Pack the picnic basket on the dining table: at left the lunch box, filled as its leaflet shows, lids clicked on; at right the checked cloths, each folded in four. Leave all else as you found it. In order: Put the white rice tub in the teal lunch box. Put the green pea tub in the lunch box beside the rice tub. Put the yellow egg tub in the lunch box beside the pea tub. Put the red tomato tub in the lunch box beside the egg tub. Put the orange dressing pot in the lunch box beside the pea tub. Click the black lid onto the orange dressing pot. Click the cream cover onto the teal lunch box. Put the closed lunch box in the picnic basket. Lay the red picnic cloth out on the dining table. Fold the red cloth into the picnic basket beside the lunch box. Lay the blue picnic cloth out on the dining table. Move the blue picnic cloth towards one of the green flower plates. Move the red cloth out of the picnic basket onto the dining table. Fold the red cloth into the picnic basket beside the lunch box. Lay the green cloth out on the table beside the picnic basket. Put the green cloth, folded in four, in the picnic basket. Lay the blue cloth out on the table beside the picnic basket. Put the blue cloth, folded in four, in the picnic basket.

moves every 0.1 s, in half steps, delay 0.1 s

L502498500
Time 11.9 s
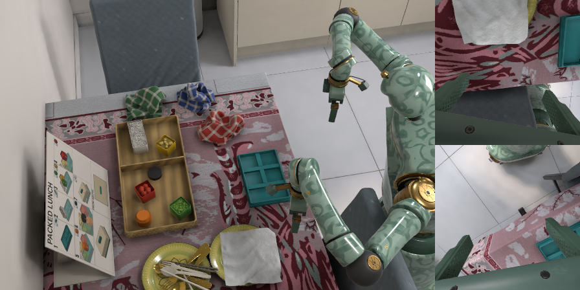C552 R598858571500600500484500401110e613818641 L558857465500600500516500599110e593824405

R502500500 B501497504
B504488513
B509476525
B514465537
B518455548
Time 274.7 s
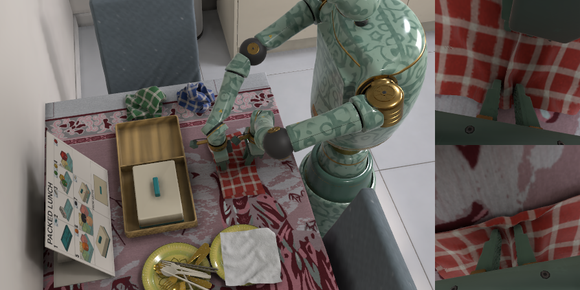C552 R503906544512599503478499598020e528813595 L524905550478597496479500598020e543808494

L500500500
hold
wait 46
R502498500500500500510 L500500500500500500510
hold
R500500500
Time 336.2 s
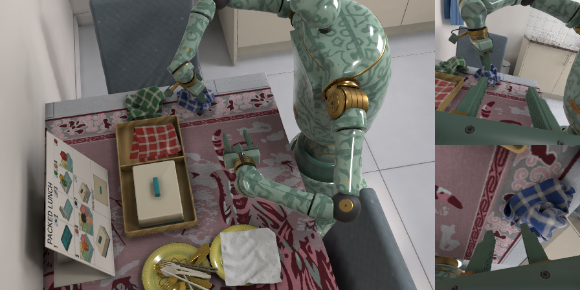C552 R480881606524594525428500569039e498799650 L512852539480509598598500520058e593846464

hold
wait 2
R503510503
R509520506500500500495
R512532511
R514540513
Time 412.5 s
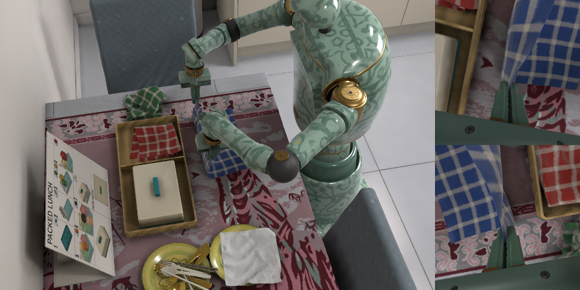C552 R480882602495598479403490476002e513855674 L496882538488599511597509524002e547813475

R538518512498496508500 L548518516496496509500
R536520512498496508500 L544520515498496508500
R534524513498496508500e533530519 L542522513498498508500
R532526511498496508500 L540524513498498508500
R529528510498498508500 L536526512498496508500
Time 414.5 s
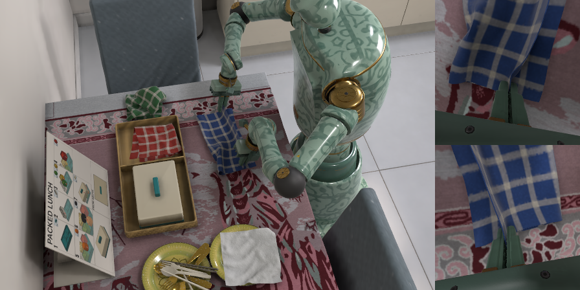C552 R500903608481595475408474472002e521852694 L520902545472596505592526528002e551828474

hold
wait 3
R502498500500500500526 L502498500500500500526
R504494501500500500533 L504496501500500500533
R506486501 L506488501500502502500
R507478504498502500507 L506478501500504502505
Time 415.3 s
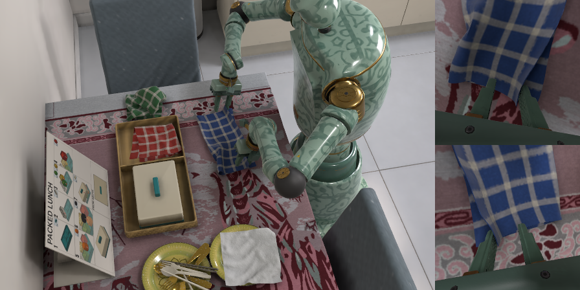C552 R501901608481595475408474472035e520851694 L521901545471596506593526528035e551828474

R505468503498506500500 L506466501500506500500
R503460503500510500506 L504458499500508500505
R503456503500510500500 L504456499500510500500
R506456501500508498500 L504456499500510500500
R504464501500508498500 L504464501500506500500
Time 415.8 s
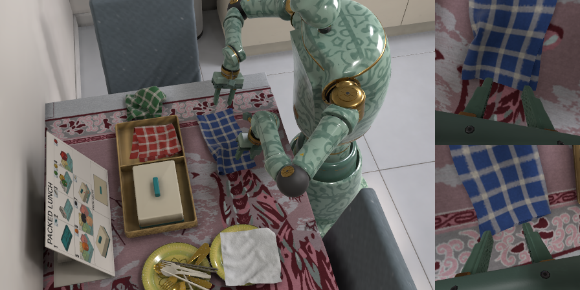C552 R502891609479595475406474479045e518846694 L522891545472596508594526521045e553822471

R502474500 L504474501500504500500
R502486500502502500500 L502486500500504500500
hold
hold
hold
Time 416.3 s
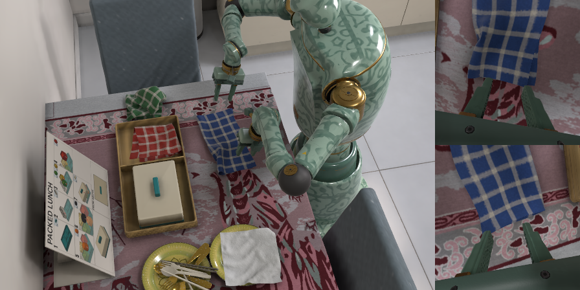C552 R502888609479595476405474481045e516844694 L522887545472596509595526518045e554820471

hold
R498500498500506498500 L501500504498504500500
R497500493500510498500 L500500508496508501500e483490511
R495500487501516496500 L499500512494514501500
R493500484501520494500 L499500516489518502503
R490500479502526492500 L500502520487524501500
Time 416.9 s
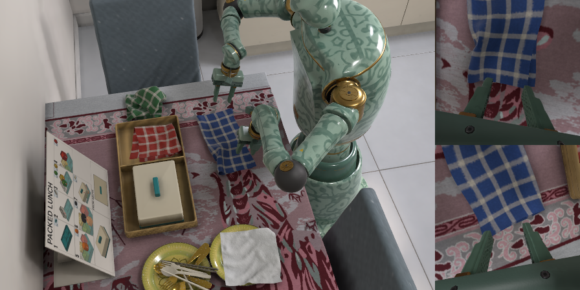C552 R501888606479596479403477492045e513844690 L522888547472596506596528508048e549818474

R491502476502530492503 L501502525485528501500
R489500473504534491500 L501502525484528501500
R489500475504534491500 L501502525483528503500
R489500475502532490500 L500500527485530503500
R491502476502532492500 L500500527484530501500
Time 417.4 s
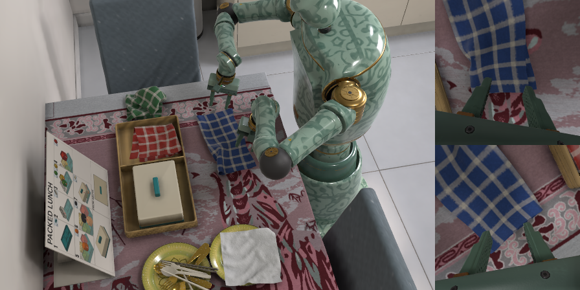C552 R498888600483598488403486521048e507842679 L522888554471596500593528478048e539815484

R491502474502534492500 L500502527484530501500e461478547
R489500473502534490500 L499502526485530503503
R491500474502532490500e488496459 L500500527485530503500
R491500474504532491500 L500500527484530501500
R492502472504532491500 L499502526484528501500
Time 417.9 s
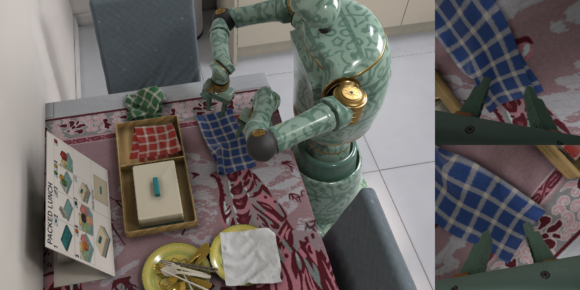C552 R495889593489599495414493550048e503840668 L522889561469595494582524449051e529810497

R492504470502532492500 L497504526485528503500
R495506466502534492500 L499506526485530503500
R499506465502534490500 L499506526484530501500
R500508463502532490500 L496506528484530501500
R500510461502532492500 L494508527485530503500
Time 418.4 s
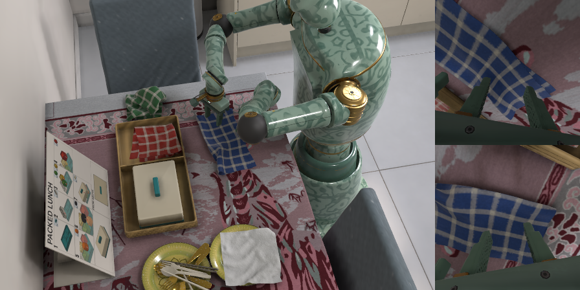C552 R493891584497600500432498574048e501838656 L521891568465593489565516425051e524807511

R502510462504534493500 L495508525485530503500
R502510460504534491500 L495508525485530501500
R502512462502532490500 L495510525485528501500e491490553
R502512464502528492500 L495510525485526503500
R501516467501524494500 L495510523487522501500
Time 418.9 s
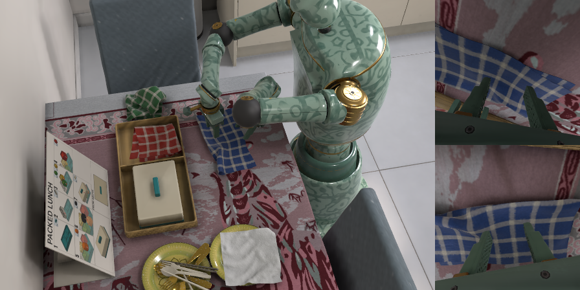C552 R493895573505600503457500590048e501838644 L519894575459590486542505409051e521805525

R501518474501520496500 L496512518492518500500
R502522482500514498500 L499516512494514501500
R501526488500510498500 L500518508496508501500
R501526494 L501516504498504502500
R500522498 L500514502
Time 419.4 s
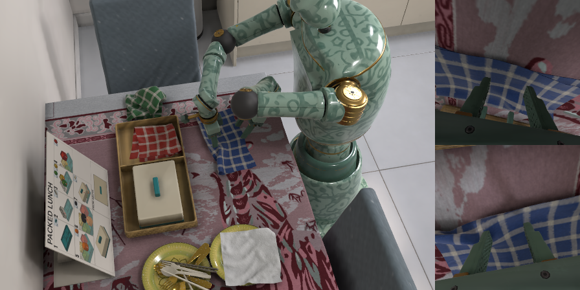C552 R493901569509600503469500595048e504841638 L519898578457589486532500405051e520807531

R500516500 L500510500
R500510500 L502508500
R500504500
R502502500
hold
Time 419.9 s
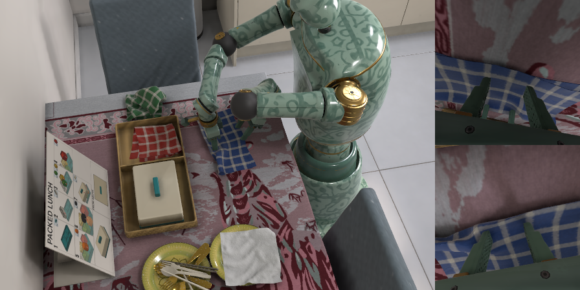C552 R493904569508600503469500595048e504843638 L519900578457589486532500405051e520808531

hold
R502504498
R502510498
hold
hold
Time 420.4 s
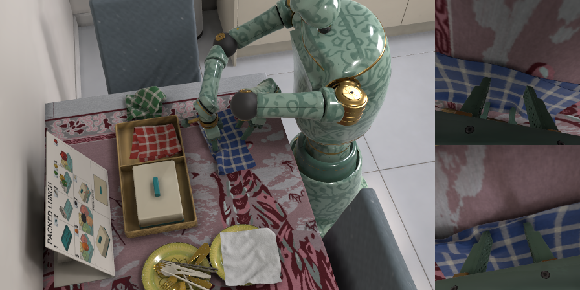C552 R494905568508600503469500595048e505844637 L519900578457589486532500405051e520808531

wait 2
R500500500
R500502500
R502502500
R502502500
R502504500
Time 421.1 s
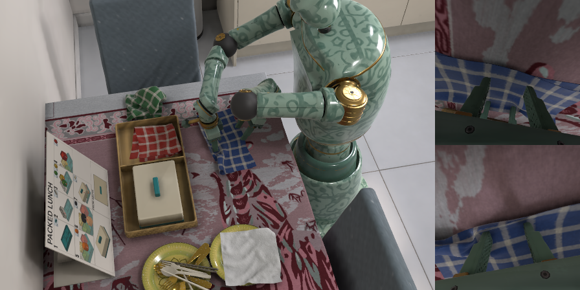C552 R494906568508600502469500595048e505844637 L519900578457589486532500405051e520808531

hold
R498502500
R494502499
R492504498
R492502498
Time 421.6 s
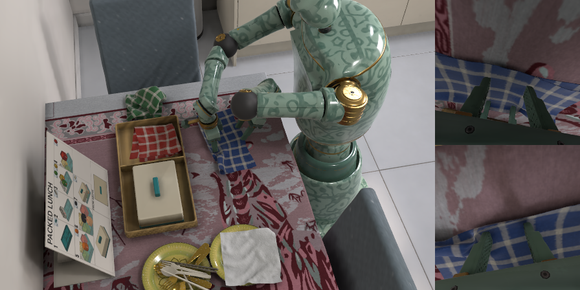C552 R493906568509600502469501595048e505844637 L519900578457589486532500405051e520808531

R492502498
R490502498
R490502498
R493502496
R493502496
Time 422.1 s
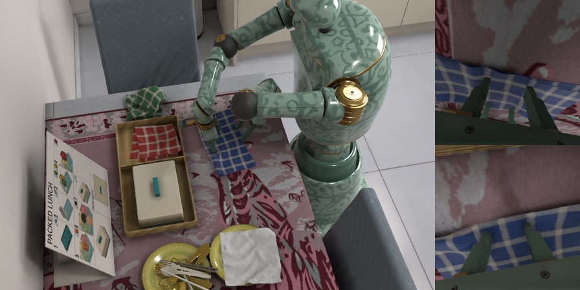C552 R491906567509600503469500595049e505844635 L519900578457589486532500405051e520808531

R490502498
R492502498
hold
hold
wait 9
R502494500
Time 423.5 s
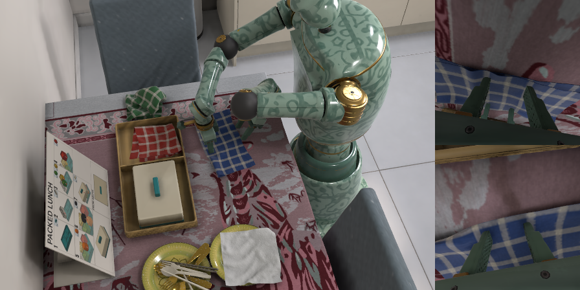C552 R490906567508600503469500595048e505843635 L519900578457589486532500405051e520808531

R504488501
R509484504
R519484506
R527490510
R529498510
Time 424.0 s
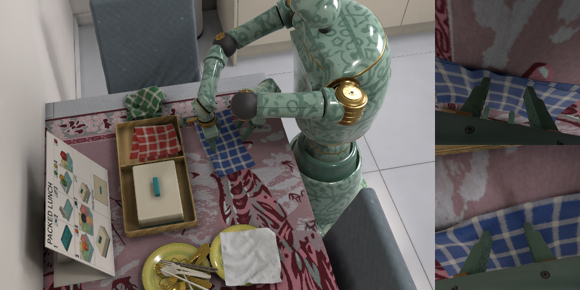C552 R494903569508600502469500595048e504842638 L519900578457589486532500405051e520808531

R527506510
R521510507
R514512503
R506510501
R502506500
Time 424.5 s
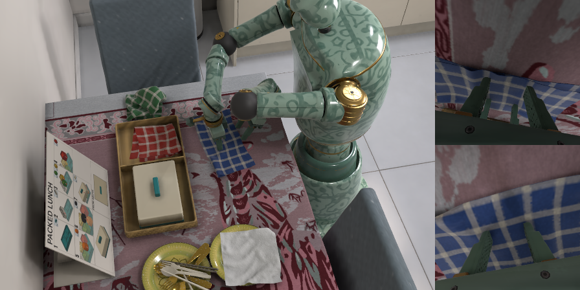C552 R498906570508600503469500595048e505844640 L519900578457589486532500405051e520808531

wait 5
R502502500
hold
R500502500
R496502499
R492502498
R491502496
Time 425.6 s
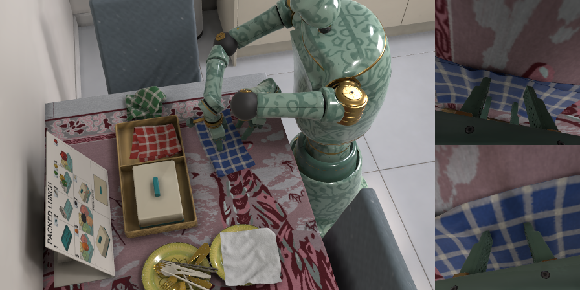C552 R497906570508600503469500595048e505844639 L519900578457589486532500405051e520808531

R493502496
R492502498
R490502498
R490502498
R490502498
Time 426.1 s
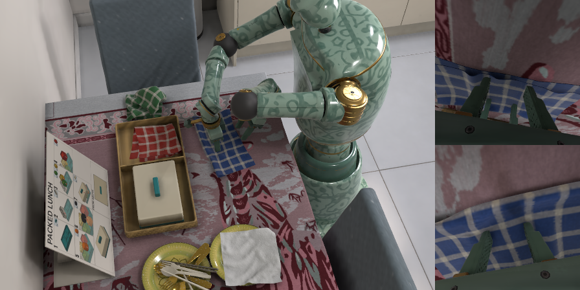C552 R495906569509600503469500595048e505844638 L519900578457589486532500405051e520808531

R490502498
hold
R496502499
hold
hold
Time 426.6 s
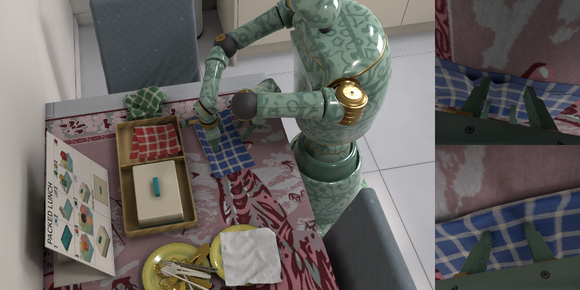C552 R494906568508600503469500595048e505844637 L519900578457589486532500405051e520808531

hold
R500492500498496500500 L498500500500496500500
R498484500498492500500 L494502499500492498500
R493480496500490502500 L492504498500492498500
R486480491500492502500 L489506496500492500500
R478486487500494500500 L489508496
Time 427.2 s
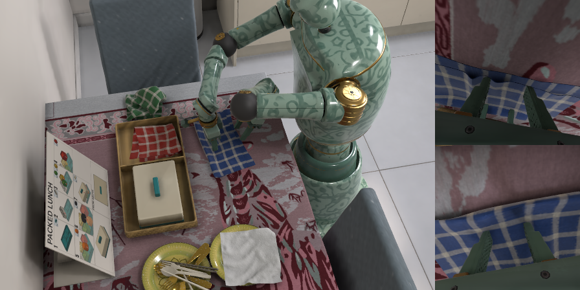C552 R492903568508600503464500593048e504842636 L517901578458589484536500407051e520810530

R474498486 L488510498
R480508490 L492510498
R487514493 L494510499
R493514496 L498510500
R496512499 L500508500
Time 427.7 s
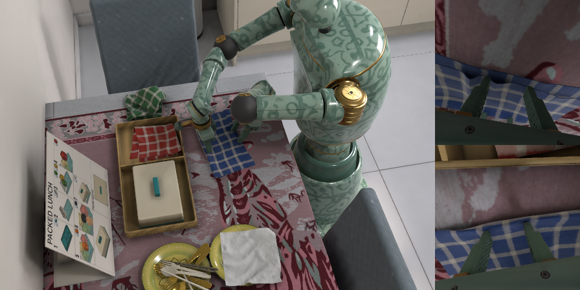C552 R487904565508600503462500592048e506842632 L515903577458589483538500407051e520812530

hold
R500508502
hold
hold
hold
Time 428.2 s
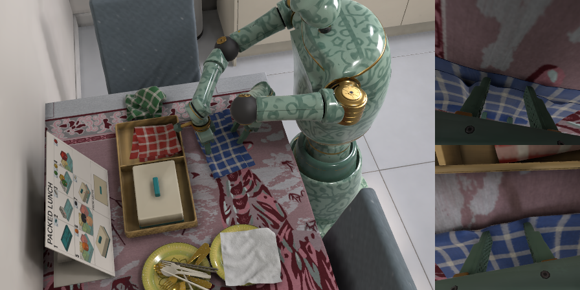C552 R486906565508600503462501592048e506843631 L515904577458589483538500407051e520812530

R502498500
hold
L502500502
hold
hold
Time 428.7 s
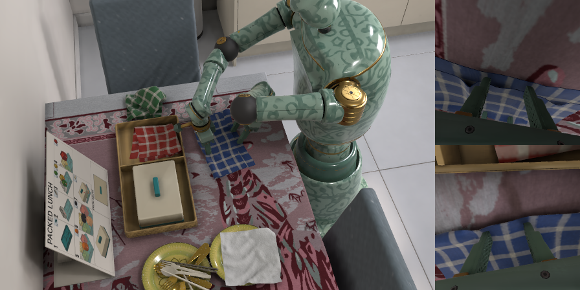C552 R487906565508600503462500592048e506843631 L515904577458589483538500407051e520812530

hold
L500500500
R502502500 L498502500
R502506500 L498504498
R500506500 L500504498
R500506500 L500504500500500500497
L498504500
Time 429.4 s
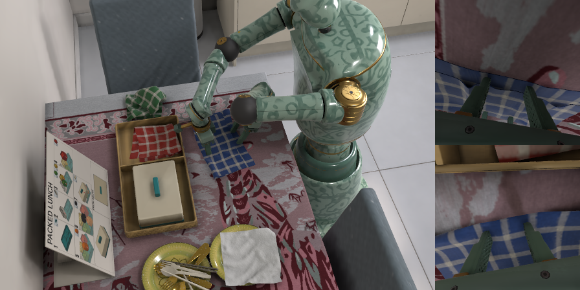C552 R487906565508600503462500592049e506843631 L515905577458589483538500407048e520813530

hold
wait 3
R503504503
R505502503
R507502504
R509502504 L498504498
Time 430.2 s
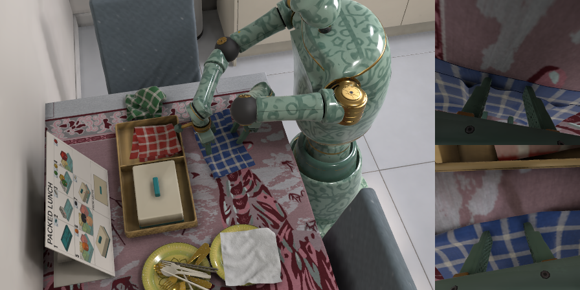C552 R487906565507600503462500592048e506843632 L515905577458589483538500407048e520813530

R509502504
R509502504
R509502504
R509502504
hold
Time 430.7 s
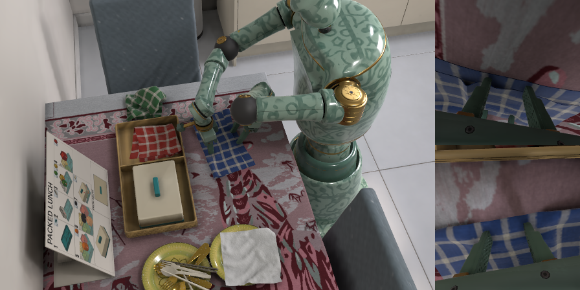C552 R489906566507600503462500592048e506844634 L515905577458589483538500407048e520813530

hold
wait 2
R502504500 L497504497
L495504497
L493504496498498500503
R502506502 L493502496
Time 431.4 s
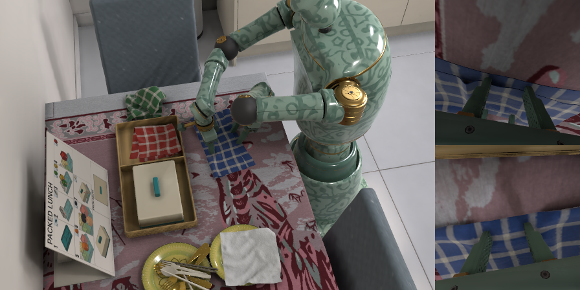C552 R490906566507600503462500592048e506844634 L514905577459590483538500407048e520813530

L495502497500500502500
L495502497500500502497
hold
hold
L498502498500500500500
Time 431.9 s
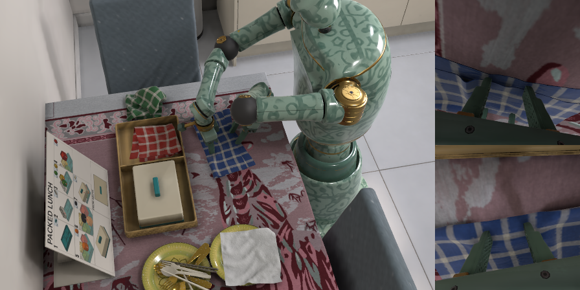C552 R490906566507600503462500592048e506844634 L513905577458589483538500407048e520813530

hold
hold
L498502500500500500503
hold
L498502498500498500497
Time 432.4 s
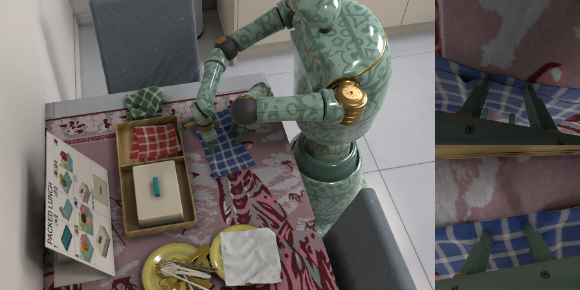C552 R490906566507600503462500592048e506844634 L513905577459589483537500407051e520813529

hold
hold
R504506501500500498490 L498502500500500500490
R504506501500500498490 L498504500498500500490
R502506500498500498490 L498504500500500500495
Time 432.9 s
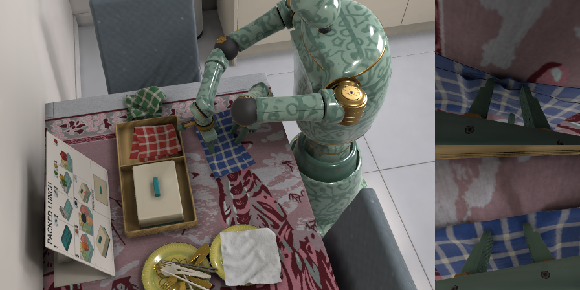C552 R490906566507600503462500592039e506844634 L513905577459589483538500407038e520813529

R502506500498500500494
hold
hold
R502506500500500498492 L498504498498500500492
hold
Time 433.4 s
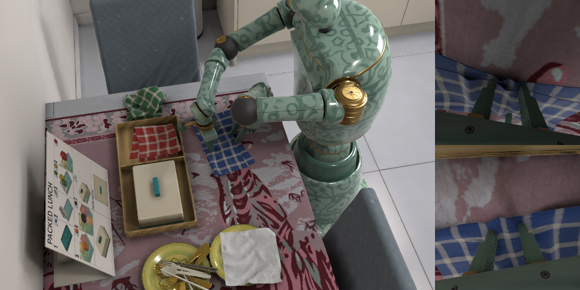C552 R490906566507600503462500592026e506844634 L513905577459589483538500407026e520813529

hold
R502506500500500498493 L498504498500500500493
hold
hold
R502506500500500500493 L500504498500500500493
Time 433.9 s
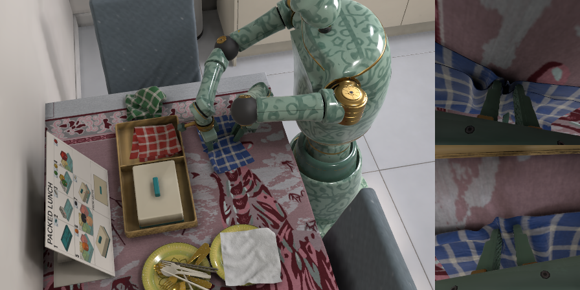C552 R490906566508600503462500592019e506844634 L513905577459589483538500407019e520813529

hold
hold
hold
R502506500498500498494 L500504498500498500495
hold
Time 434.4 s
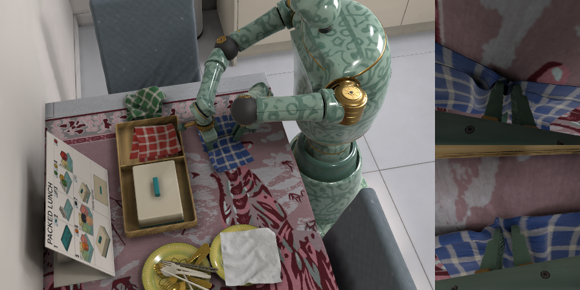C552 R490906566508600503462500593011e506844634 L513905576458589483538500407006e520813529

R502506500500500500500 L500504500500500500500
hold
R502506500500500500494 L500504500500500500495
hold
R502506502500500498495
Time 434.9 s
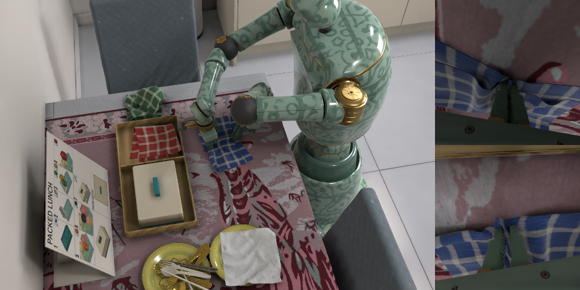C552 R490906566507600502462500593010e506844634 L513905576458589482538500408003e520813530

R502506500500500498495
R502506500500500498495
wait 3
R502500500 L500500500
R500494500 L500494500500500498500
R500486500500498500500 L500486502
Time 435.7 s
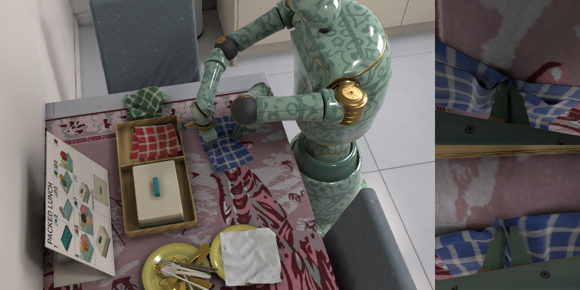C552 R490906566508600503462501593010e506844634 L513905576458589482538500408003e520812529

R500478500502498500500 L502478502502500498500
R500472500 L504472501503500497500
R498468500 L502468500
R498464500500500498500 L502466500500500498500
R500460500 L502464500500500498500
